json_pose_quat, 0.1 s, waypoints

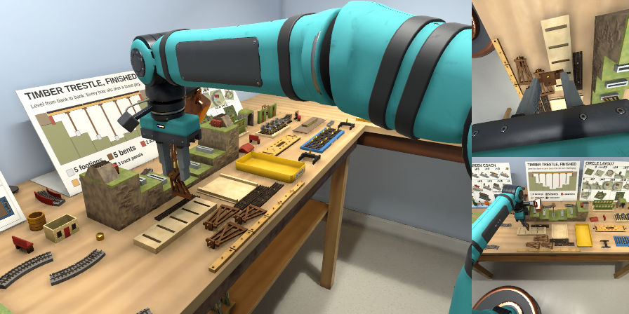R 517 317 150, 7 -4 -100, 56 83 0, 33. Base. Camera -134 241 445, 92 -6 -38, -7 -100 -1
{"arm": {"position": [0.517, 0.317, 0.150], "rotation": [0.038, 0.292, 0.955, -0.011], "gripper": 0.033}, "base": [0.000, 0.000, 0.000]}

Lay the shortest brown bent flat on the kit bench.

{"arm": {"position": [0.487, 0.306, 0.141], "rotation": [0.095, 0.288, 0.952, -0.030], "gripper": 0.029}, "base": [0.001, 0.000, 0.000]}
